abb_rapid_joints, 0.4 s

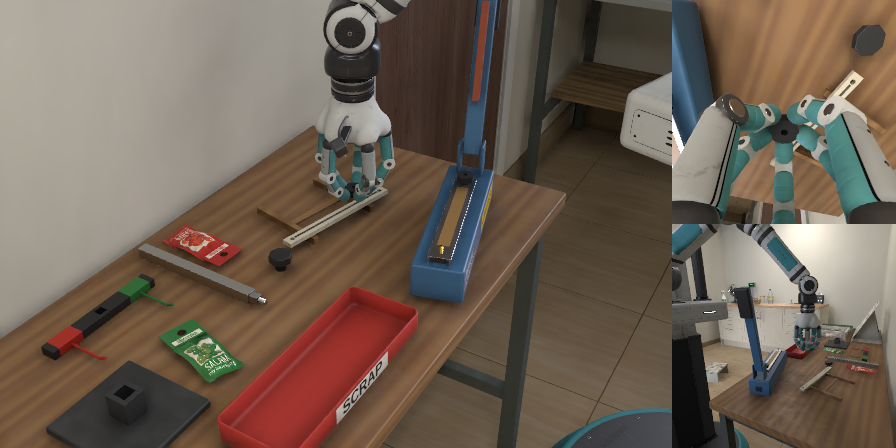R joints -46 44 95 0 41 61, 461 411 116, 1 0 -100, 97 -25 1, 21, tips 0 -18 146, 18 -6 146, 11 15 145, -11 15 146, -17 -5 145. Torso joints 730. Base. Camera -346 1079 731, 66 -52 -54, -63 -78 -3
MoveAbsJ [-45.7,43.8,94.5,-0.5,41.3,60.9], vmax, fine, tool0;
g_MoveTo 21.2;
Set_thumb [0.0,-18.1,145.5];
Set_index [17.7,-5.9,145.8];
Set_middle [10.9,15.0,145.3];
Set_ring [-11.5,15.3,146.1];
Set_little [-17.2,-5.5,145.2];
Set_torso [730.0];
Set_base [0.0,0.0,0.0];

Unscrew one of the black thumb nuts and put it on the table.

MoveAbsJ [-49.5,49.6,93.9,0.2,36.5,71.5], vmax, fine, tool0;
g_MoveTo 6.3;
Set_thumb [0.0,-10.7,142.0];
Set_index [6.8,-2.2,140.6];
Set_middle [4.9,5.9,140.0];
Set_ring [-3.8,5.3,139.7];
Set_little [-7.3,-3.2,140.2];
